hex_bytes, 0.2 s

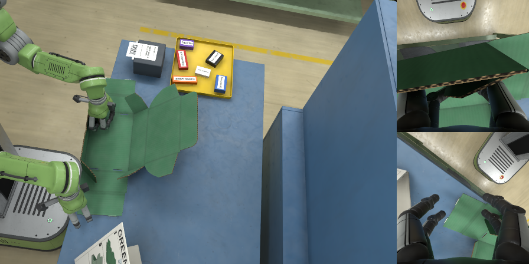R -217 1178 401, 0 100 4, -52 -3 85, 81, tips 19 -52 147, 18 45 146, -18 46 147, -18 -45 146. L -178 1240 748, 8 100 -2, 23 0 97, 0, tips 16 -8 132, 18 -23 132, -18 2 125, -18 15 133. Base. Camera 2064, 12 85 51, 99 -13 0

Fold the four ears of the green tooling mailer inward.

68398A72080D82654D80080084B7E780079877380079E77980086A77A800804801800800800FFF800800800800800800800800800800800800800800800
